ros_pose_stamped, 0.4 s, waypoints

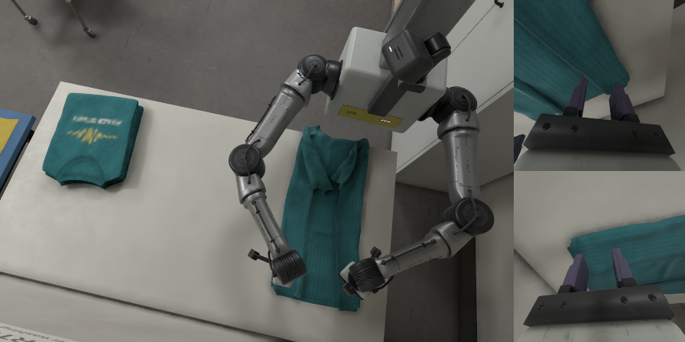R 661 -179 80, 0 -1 -100, -100 -3 0, 40. L 646 44 75, 11 8 -99, 57 81 13, 38. Base. Camera 733 -280 1138, -33 -5 -94, -25 97 3
right_pose: {position: {x: 0.6607, y: -0.1794, z: 0.0798}, orientation: {x: 0.718, y: -0.697, z: 0.003, w: 0.001}}
right_gripper: {position: 0.0402}
left_pose: {position: {x: 0.6465, y: 0.0442, z: 0.0754}, orientation: {x: 0.300, y: 0.951, z: 0.056, w: 0.040}}
left_gripper: {position: 0.0381}
base: {forward: 0.0000, left: 0.0000, turn_left: 0.000}

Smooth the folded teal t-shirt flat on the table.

right_pose: {position: {x: 0.6609, y: -0.1793, z: 0.0796}, orientation: {x: 0.718, y: -0.696, z: 0.003, w: 0.001}}
left_pose: {position: {x: 0.6455, y: 0.0334, z: 0.0706}, orientation: {x: 0.077, y: 0.992, z: 0.080, w: 0.056}}
left_gripper: {position: 0.0411}
